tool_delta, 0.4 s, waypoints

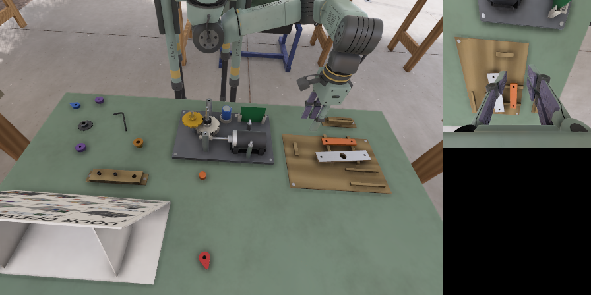R 284 462 459, 0 100 1, -3 -1 100, 40. Base. Camera 1411, 3 80 60, 100 -4 0

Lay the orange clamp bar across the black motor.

R387488538500499503500 B500500500
